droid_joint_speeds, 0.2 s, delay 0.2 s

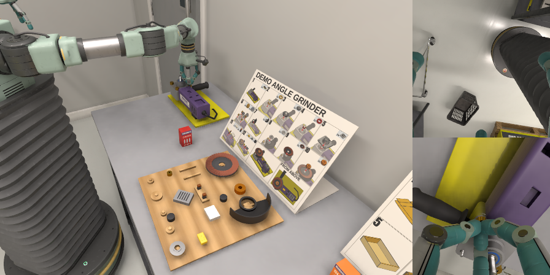R joints 91 56 -101 59 -114 98 17, 552 -517 104, 1 0 -100, -72 69 -1, 0, tips 0 -7 144, 6 3 144, -6 3 144. L joints 115 48 -83 115 -112 133 -67, 389 228 338, 0 0 -100, 0 -100 0, 142, tips 0 82 147, 71 -41 147, -71 -41 147. Torso joints 401. Base. Camera -517 -955 663, 75 25 -61, 32 -95 0

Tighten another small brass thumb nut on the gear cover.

[-0.07, 0.02, 0.13, 0.01, -0.08, 0.03, 1.27, 1.00, 0.000, 0.000, 0.000, -0.005, -0.001, -0.006, 0.006, -0.006, -0.006, 0.00, -0.01, -0.01, -0.02, 0.00, 0.00, -0.01, 0.00, 0.000, 0.000, 0.000, 0.000, 0.000, 0.000, 0.000, 0.000, 0.000, -0.001, 0.000, 0.000, 0.00]
